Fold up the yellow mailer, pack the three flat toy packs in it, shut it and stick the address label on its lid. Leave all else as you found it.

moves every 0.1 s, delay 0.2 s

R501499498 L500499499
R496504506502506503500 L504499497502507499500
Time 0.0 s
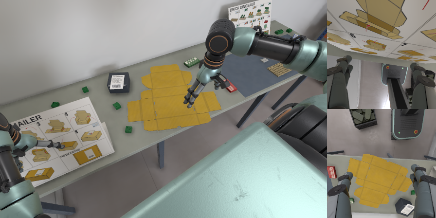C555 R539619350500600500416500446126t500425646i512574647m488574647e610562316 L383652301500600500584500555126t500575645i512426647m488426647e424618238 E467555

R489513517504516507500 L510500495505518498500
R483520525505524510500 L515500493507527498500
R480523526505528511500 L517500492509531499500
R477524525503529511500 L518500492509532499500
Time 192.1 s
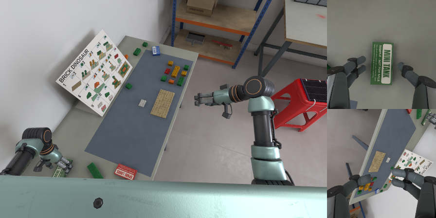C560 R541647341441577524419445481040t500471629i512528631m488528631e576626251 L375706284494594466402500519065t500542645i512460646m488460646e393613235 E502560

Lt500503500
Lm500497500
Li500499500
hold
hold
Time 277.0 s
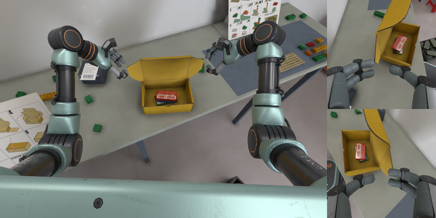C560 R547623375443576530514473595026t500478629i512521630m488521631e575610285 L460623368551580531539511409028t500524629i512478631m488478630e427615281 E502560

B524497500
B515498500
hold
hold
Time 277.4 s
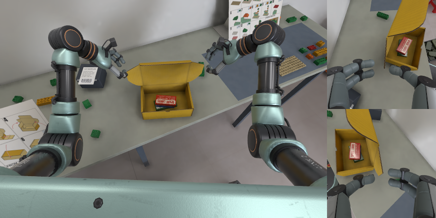C561 R547624375443576530514474595026t500478629i512521630m488521631e575609283 L460624368551581530539510409028t500524629i512478631m488478630e427615279 E502560

hold
hold
hold
hold
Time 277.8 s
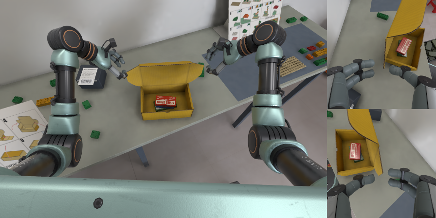C560 R547622376443576531514473595026t500478629i512521630m488521631e575610286 L460623369551580531539511409028t500524629i512478631m488478630e427616282 E502560

R500499499
hold
hold
hold
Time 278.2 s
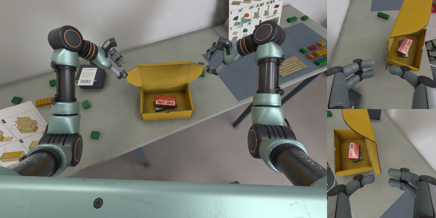C560 R547623375443576530514473595026t500478629i512521630m488521631e575610284 L460623368551580531539510409028t500524629i512478631m488478630e427615281 E502560

R488511502 L498499493502497500500
R477521504499499500500 L499501488504495499500
R475523501 L505511491503496499500
R482518500 L513520501
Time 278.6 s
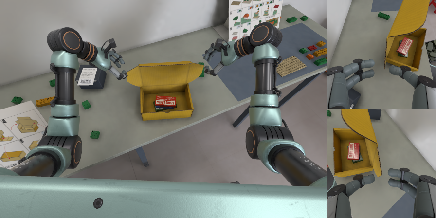C560 R542628376442576529514474595026t500478629i512521630m488521631e571611284 L459623366550579535542513410028t500524629i512478631m488478630e425617277 E502560

R492511499 L517523506
L515519506
L509511503
hold
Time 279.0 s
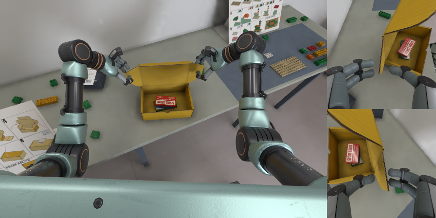C560 R537633376442576529513474596026t500478629i512521630m488521631e567612283 L465632368550579536544513411028t500524629i512478631m488478630e432620274 E502560

L499499499
hold
Rt500504500i500496500m500496500 Lt500497500i500504500m500504500
Rt500505500i500495500m500495500 Lt500496500i500505500m500505500
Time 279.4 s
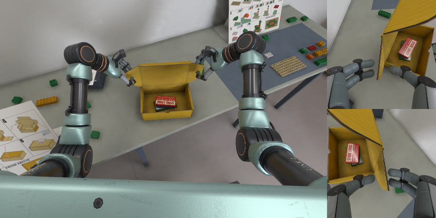C560 R538633376442576529513474596026t500478629i512521630m488521631e567612283 L466633368550579536544513411028t500524629i512478631m488478630e434620274 E502560

Rm500495500 Lt500496500i500505500
R500499499t500503500i500495500m500495500 Lt500496500i500505500m500505500
Rt500502500i500495500m500495500 Lt500497500i500505500m500505500
Rt500503500i500495500m500495500 Lt500497500i500505500m500505500
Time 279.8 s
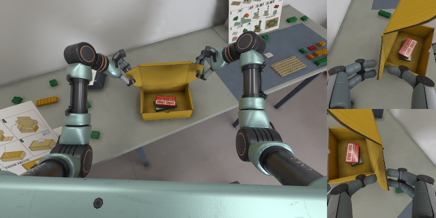C560 R538633376442576529513474596015t500483629i512515630m488515631e567612283 L466633368550579536544513411018t500519629i512484631m488484630e433620274 E502560

Rt500503500i500495500m500495500 Lt500497500i500505500m500505500
Rt500504500i500495500m500495500 Lt500496500i500505500m500505500
Rt500504500i500495500m500495500 Lt500496500i500505500m500505500
Rt500504500i500495500m500495500 Lt500496500i500505500m500505500
